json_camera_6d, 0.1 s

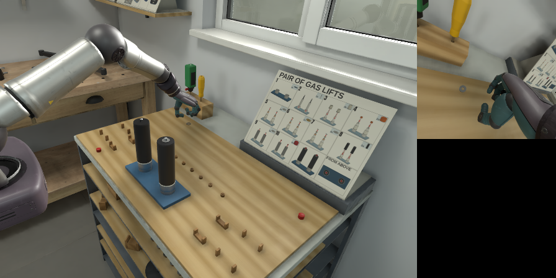R -91 -90 1210, -6 86 51, 97 -8 24, 14, tips 17 26 106, 17 68 108, 6 43 74, -10 40 66, -21 39 59. Base. Camera 629, 5 -85 -52
{"arm": {"position": [-0.091, -0.090, 1.210], "rotation": [-0.250, -0.511, 0.822, 0.967, -0.083, 0.242], "gripper": 0.014, "thumb": [0.017, 0.026, 0.106], "index": [0.017, 0.068, 0.108], "middle": [0.006, 0.043, 0.074], "ring": [-0.010, 0.040, 0.066], "little": [-0.021, 0.039, 0.059]}, "base": [0.000, 0.000, 0.000]}

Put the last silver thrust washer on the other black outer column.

{"arm": {"position": [-0.089, -0.093, 1.266], "rotation": [-0.249, -0.515, 0.820, 0.967, -0.087, 0.239], "gripper": 0.015, "thumb": [0.017, 0.025, 0.106], "index": [0.017, 0.068, 0.108], "middle": [0.006, 0.043, 0.074], "ring": [-0.010, 0.040, 0.065], "little": [-0.021, 0.039, 0.060]}, "base": [0.000, 0.000, 0.000]}
